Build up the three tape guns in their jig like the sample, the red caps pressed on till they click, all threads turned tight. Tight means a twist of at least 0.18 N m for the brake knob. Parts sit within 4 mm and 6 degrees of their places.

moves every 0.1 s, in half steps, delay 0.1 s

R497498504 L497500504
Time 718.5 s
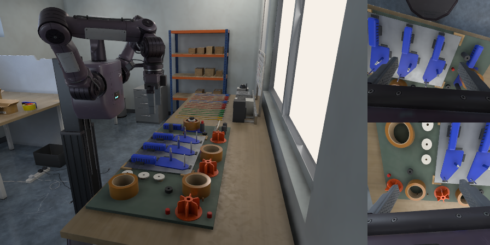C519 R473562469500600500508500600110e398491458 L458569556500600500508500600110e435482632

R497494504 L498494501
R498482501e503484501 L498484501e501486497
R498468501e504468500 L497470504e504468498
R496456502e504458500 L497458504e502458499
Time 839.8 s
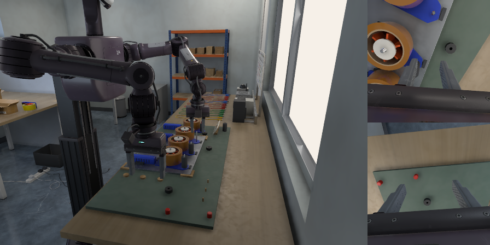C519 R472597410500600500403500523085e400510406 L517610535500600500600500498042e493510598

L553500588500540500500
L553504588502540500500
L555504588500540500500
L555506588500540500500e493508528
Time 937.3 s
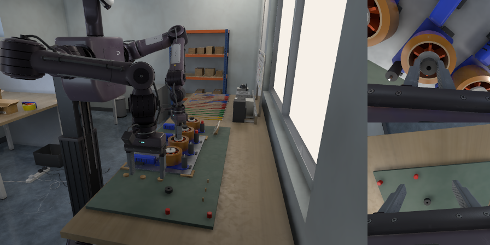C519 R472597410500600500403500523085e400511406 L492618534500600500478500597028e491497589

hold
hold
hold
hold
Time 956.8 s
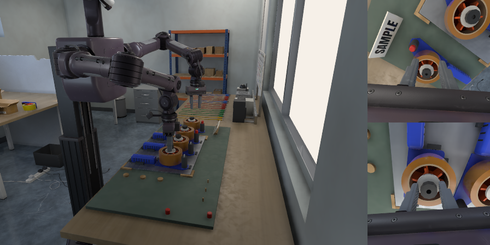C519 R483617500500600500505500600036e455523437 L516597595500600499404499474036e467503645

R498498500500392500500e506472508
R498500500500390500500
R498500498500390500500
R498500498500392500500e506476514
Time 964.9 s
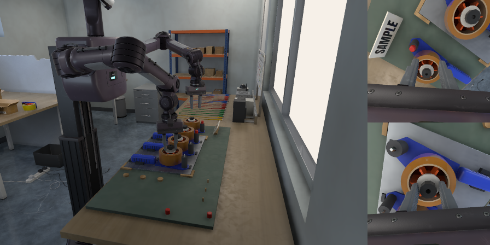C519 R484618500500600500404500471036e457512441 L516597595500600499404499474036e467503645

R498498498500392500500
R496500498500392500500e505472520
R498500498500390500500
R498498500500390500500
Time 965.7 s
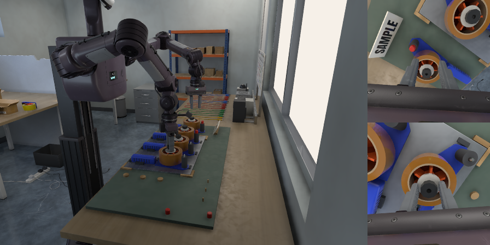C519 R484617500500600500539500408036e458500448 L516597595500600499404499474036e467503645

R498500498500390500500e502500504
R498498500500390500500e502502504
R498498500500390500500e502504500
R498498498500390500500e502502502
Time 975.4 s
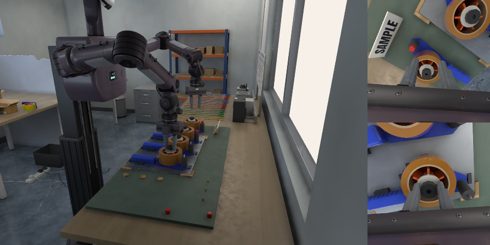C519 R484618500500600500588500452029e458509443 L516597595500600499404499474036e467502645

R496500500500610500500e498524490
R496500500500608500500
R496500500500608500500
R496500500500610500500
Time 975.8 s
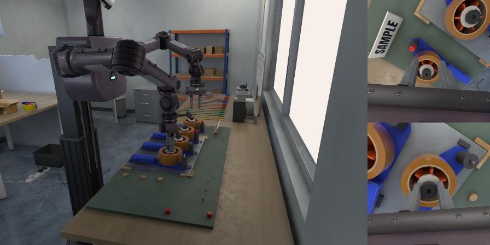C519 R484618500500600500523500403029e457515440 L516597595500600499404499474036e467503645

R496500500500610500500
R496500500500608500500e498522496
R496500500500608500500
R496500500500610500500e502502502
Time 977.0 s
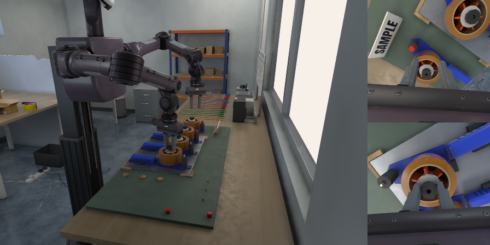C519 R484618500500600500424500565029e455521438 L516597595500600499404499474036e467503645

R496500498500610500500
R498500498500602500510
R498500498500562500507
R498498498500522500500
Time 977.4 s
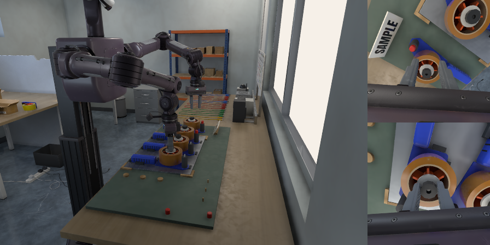C519 R484618500500600500487500599029e455524437 L516597595499600499404499474036e467503645

hold
hold
hold
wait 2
R496500498500452498500e504484506
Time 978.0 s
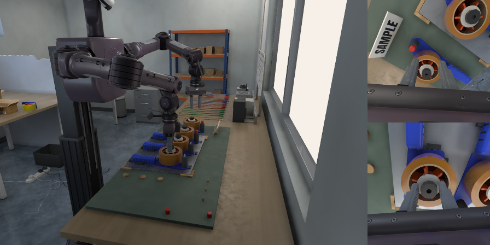C519 R484618500500600500506500600036e455524437 L516597595500600499404499474036e467503645

R496500498500406498500
R498498500500392500500
R498500500500392502500e508476512
R498498498500392500500
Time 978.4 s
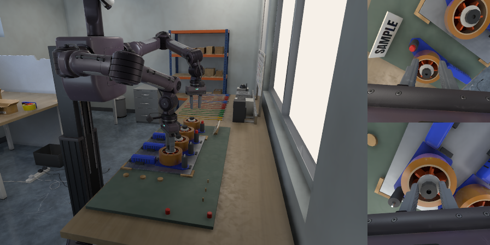C519 R484618500500600500451500587036e456521438 L516597595499600499404499474036e467503645

R498498498500390500500
R496500498500390500500e506476514
R498498498500392500500
R498498500500392500500
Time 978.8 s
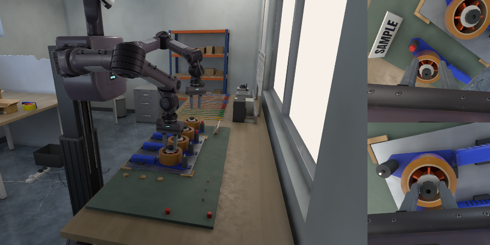C519 R484618500500600500403500522036e457515440 L516597595499600499404499474036e467502645

R498498500500390498500e507470518
R498498498500390500500
R498498498500392500500
R498500498500392500500e505472520
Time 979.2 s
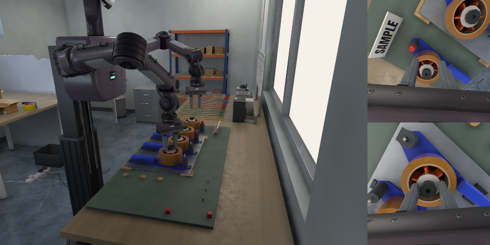C519 R484618500500600500418500442036e458508443 L516597595500600499404499474036e467502645

R498500498500390500500
R496498498500390500500
R496498498500392500500
R498498498502392500500e502492512
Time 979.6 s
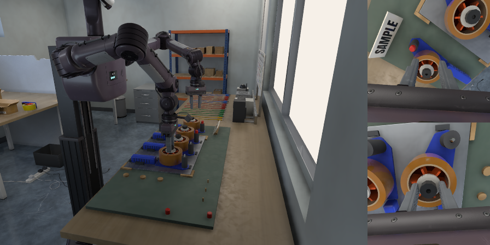C519 R484618500500600500478500403036e458502447 L516597595500600499404499474036e467502645

R498498498502390500500e500494506
R498500498500390500500e502500504
R498498500500392500500e502506500
R498498500500392500500e502502502
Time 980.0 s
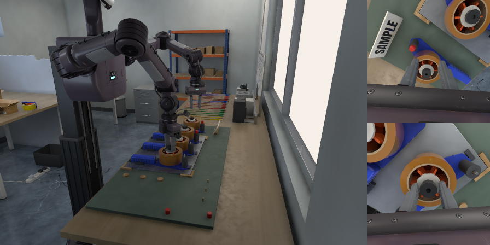C519 R484618500500600500557500418036e459500449 L516597595499600499404499474036e467502645

R498500498500390500500e500504496
R498500498500390500500
R498500498500392500500e502500504
R498498500500392500500
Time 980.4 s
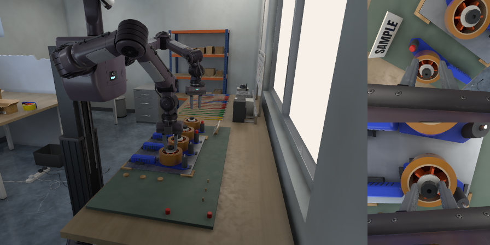C519 R484618500500600500600500498036e459499449 L516597595499600499404499474036e467503645

R496498498500390500500
R498498498500390500500
R498498500500398500500
R498498500500438500500
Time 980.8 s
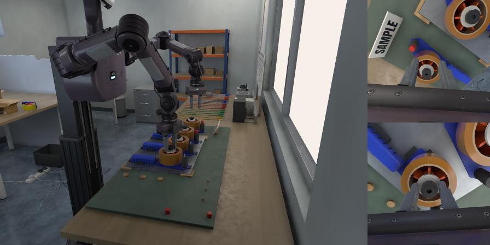C519 R484618500500600500568500573036e459496452 L516597595500600499404499474036e467502645

hold
R498500496500498500500
R498500496500500500484
hold
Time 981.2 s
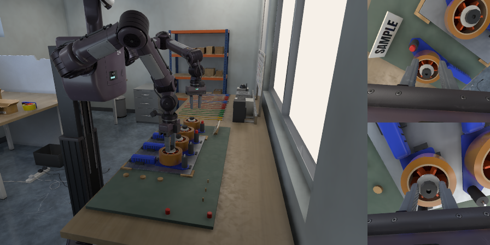C519 R484618500500600500545500589036e459494455 L516597595500600499404499474036e467502645

R496498500
hold
hold
hold
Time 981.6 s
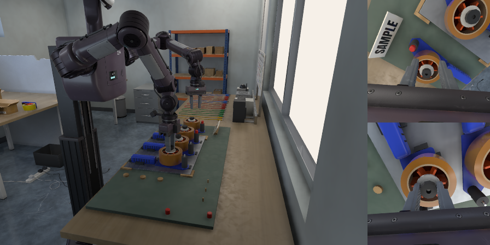C519 R484618500500600500545500589028e459494455 L516597595499600499404499474036e467502645

hold
R498498498502500500492
hold
hold
R498500498500546500500
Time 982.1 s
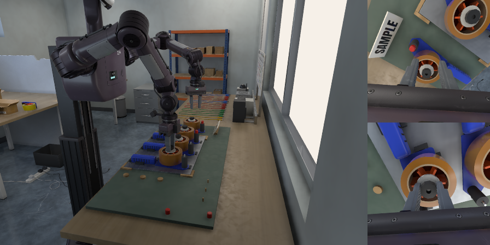C519 R484618500500600500545500589027e459494454 L516597595500600499404499474036e467502645

R498500498500594500500
R498500498500608498500
R498500498500608498500
R496498498500610498500
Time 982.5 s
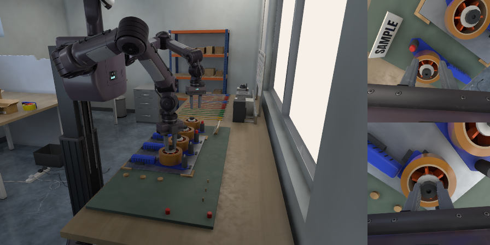C519 R484618500500600500590500543027e459498450 L516597595500600499404499474036e467502645

R496498498500610498500
R498500500500608498500
R498500500500608498500
R498500500500610498500e498526486
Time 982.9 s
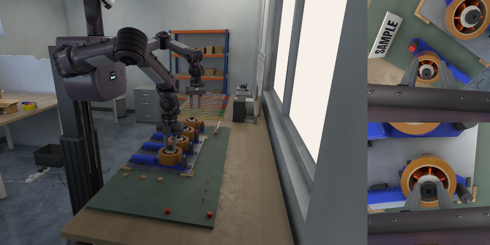C519 R484618500500600500592500461027e458506445 L516597595500600499404499474036e467502645

R498500500500610498500
R498500500500610498500
R498500500500610498500
R496500500502608500500
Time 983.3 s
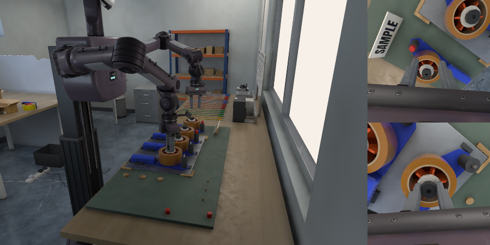C519 R484618500500600500533500405027e457512441 L516597595500600499404499474036e467503645

R496500500500608500500e498522492
R496498500500610500500
R498500500500610500500
R498500498500610500500
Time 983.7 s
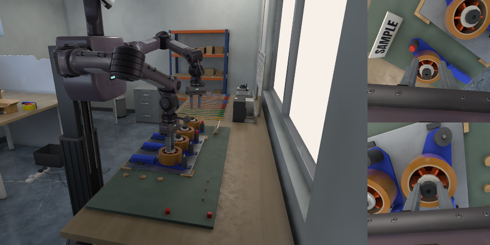C519 R484618500500600500452500412027e456518439 L516597595499600499404499474036e467502645

R498500498500610500500e498524498
R498498500500610500500e502508504
R498498500500602500500e502494502
R498498500500562500500
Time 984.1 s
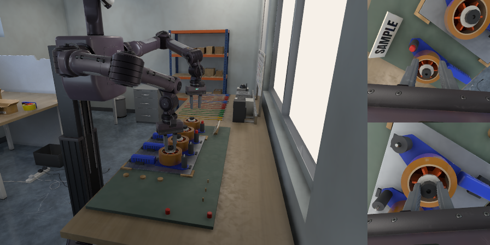C519 R484618500500600500403500477027e455522438 L516597595500600499404499474036e467502645

hold
R498498498500504500500
hold
hold
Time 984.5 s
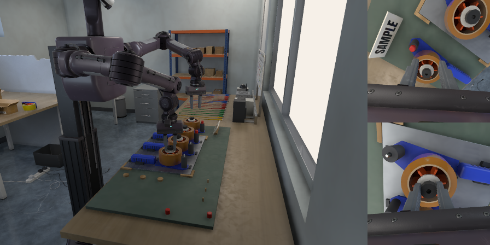C519 R484618500500600500400500495027e455522438 L516597595500600499404499474036e467502645

R498498498500516500500
R498498500500530500500
R498498500500536500500
R498498500500538500500e504494506
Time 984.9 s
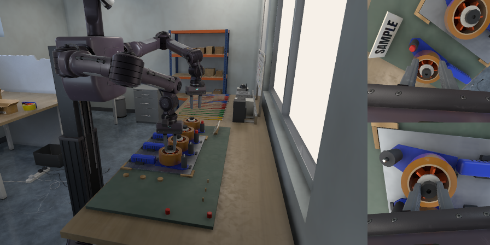C519 R484618500500600500400500509027e455523438 L516597595500600499404499474036e467502645

R498498500500538500500e506482508
R498498500500536500500
R498498500500526500500
R498498500500518500500
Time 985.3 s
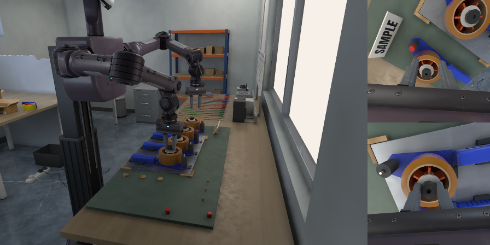C519 R484618500500600500405500533027e456521438 L516597595499600499404499474036e467503645

R498498500500516500500
R498498500500514500500
R498498500500514500500
R498498500502516500500
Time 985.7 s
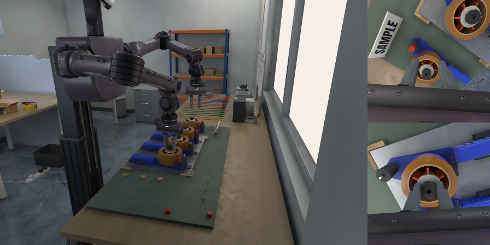C519 R484618500500600500409500542027e456522438 L516597595500600499404499474036e467503645

R498498500502516500500
R498498500500496500500
hold
hold
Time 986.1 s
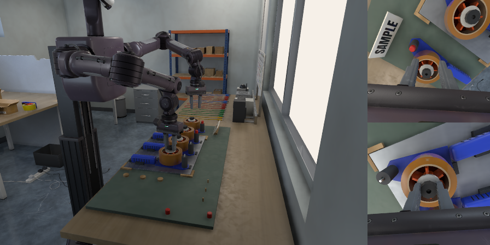C519 R484618500500600500411500546027e455522438 L516597595500600499404499474036e467503645

hold
hold
R496498496
R496498494
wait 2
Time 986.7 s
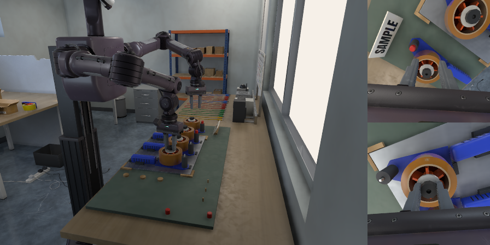C519 R484618500500600500411500546027e455522438 L516597595499600499404499474036e467503645

R496498494
hold
hold
R496500496498498500510
R496500496498498500509
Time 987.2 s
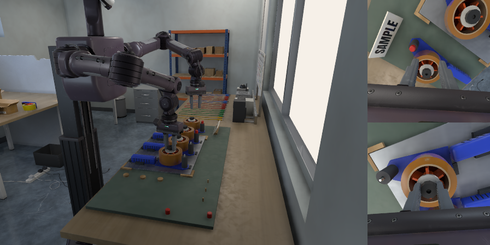C519 R484618500500600500411500546027e455522437 L516597595500600499404499474036e467503645

hold
hold
hold
hold
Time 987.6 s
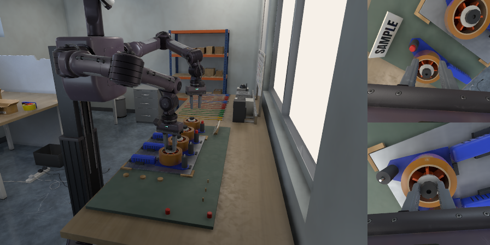C519 R484618500500600500411500546031e455522437 L516597595500600499404499474036e467503645

hold
R498498498
hold
hold
R496478498e502478500
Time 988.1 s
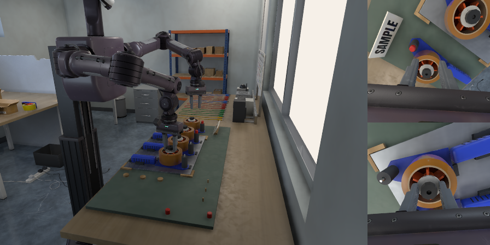C519 R483618499500600499411500545036e455522437 L516597595499600499404499474036e467503645

R496458494500500500497e498456496
R499448472e485446483
R500452444e469440465
R499472416e454462450
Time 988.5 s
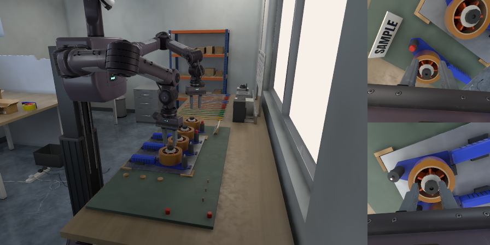C519 R483611497500600499411500545036e454514436 L516597595499600499404499474036e467503645

R498496398e444488440
R500508392e444498446
R502510392e446502454
R500512392e444504456
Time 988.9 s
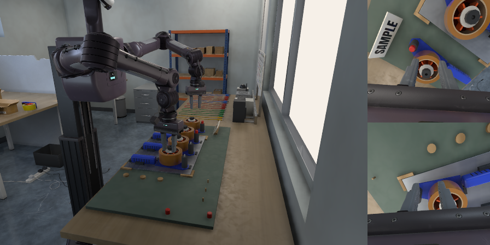C519 R484609473500600500411500545033e442509424 L516597595500600499404499474036e467503645

R500512394e445510460
R500512394e449514466
R500512392e453512472
R502512392e465508481
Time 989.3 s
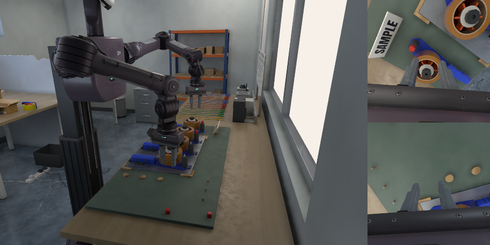C519 R485611452500600500411500545033e429511414 L516597595499600499404499474036e467503645

R502512394e469504485
R501514400
R499514408
R499516424
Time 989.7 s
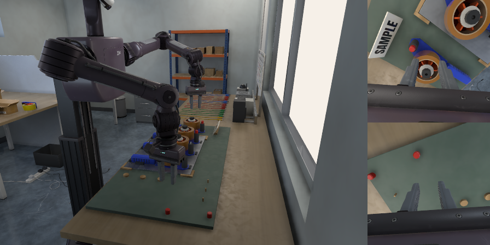C519 R485615426500600500411500545033e421513411 L516597595500600499404499474036e467503645

R500520444
R499518466
R500514486
R498508496
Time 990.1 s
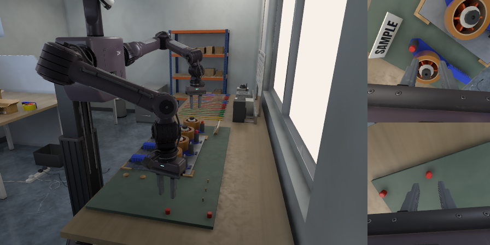C519 R485619415500600500411500545033e420515410 L516597595500600499404499474036e467503645

R498502500
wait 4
R498498502
hold
R498498502
hold
hold
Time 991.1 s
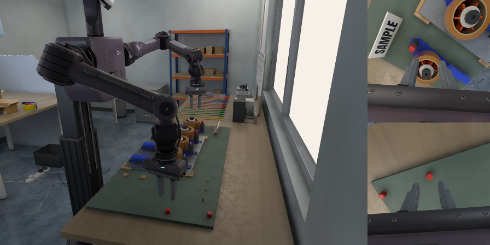C519 R486620415500600499411500545033e420515410 L516597595500600499404499474036e467503645

R498512502502502500500
R498528502
R496542500
R496548500
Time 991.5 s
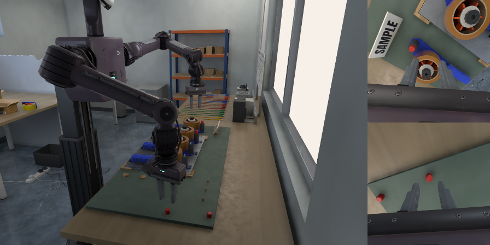C519 R486624416500600500411500546033e421517410 L516597595500600499404499474036e467503645

R496544502500500498500
R498536500
R498524500
R498512502
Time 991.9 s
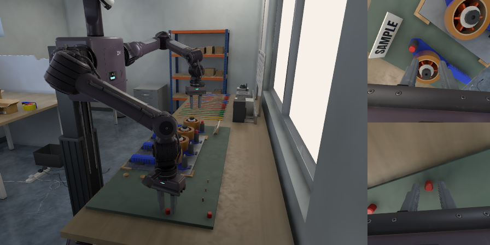C519 R485634416500600501411500546033e423521411 L516597595500600499404499474036e467503645

R498504502
hold
hold
R498498500500500500467
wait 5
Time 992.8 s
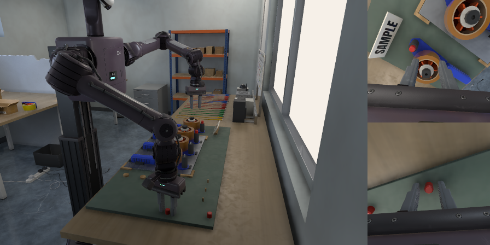C519 R485635416500600500411500546033e424522411 L516597595500600499404499474036e467503645

hold
hold
hold
hold
R498478500
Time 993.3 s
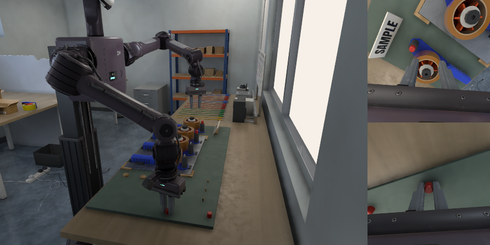C519 R485635416500600500411500546015e424522411 L516597595500600499404499474036e467503645

R498456500
R498432500
R498416508
R505424540
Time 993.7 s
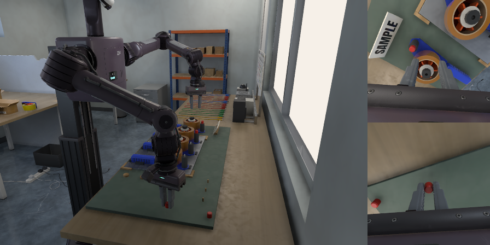C519 R485626415501600500411500546015e421518410 L516597595500600499404499474036e467503645

R511448574
R517468593
R520482601
R520488605
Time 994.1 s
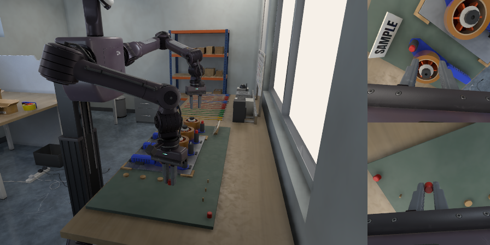C519 R488614429501600500411500546015e422515411 L516597595500600499404499474036e467503645

R518490603e559494532
R518490603e561490538
R518488601
R518488601
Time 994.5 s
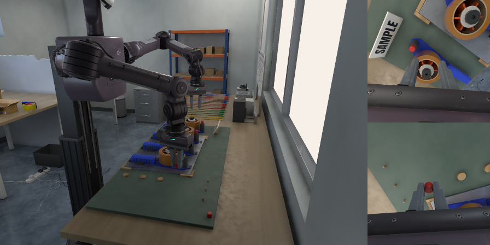C519 R492612449500600500411500546015e434513417 L516597595500600499404499474036e467503645

R518488603
R515492598e558498552
R515494588e556486560
R512508568e544492550
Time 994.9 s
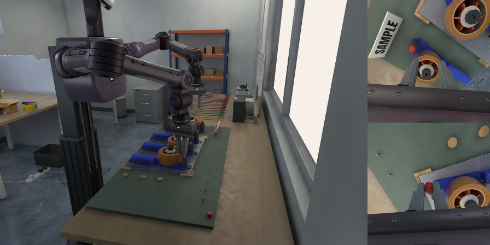C519 R497609475500600500411500546015e447513428 L516597595500600499404499474036e467503645

R508522544e531506539
R503524520
R498518502
R496510498
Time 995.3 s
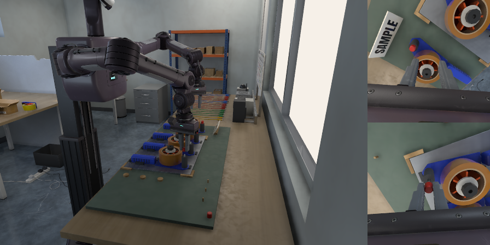C519 R499612486500600500411500546015e454513436 L516597595499600499404499474036e467503645

hold
hold
hold
R498500500
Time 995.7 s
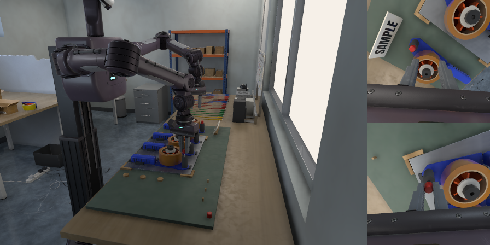C519 R499614486500600500411500546015e454514436 L516597595500600499404499474036e467503645

R500504500
R500510500
R498510500
R496510498
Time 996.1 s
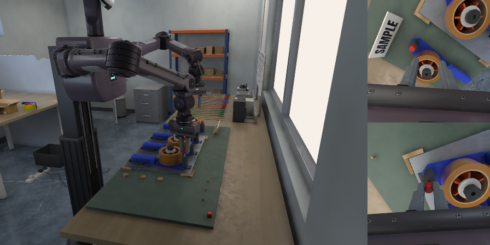C519 R500615486500600500411500546015e454515436 L516597595500600499404499474036e467503645

R496510498
R496514498
R496518498
R496524498
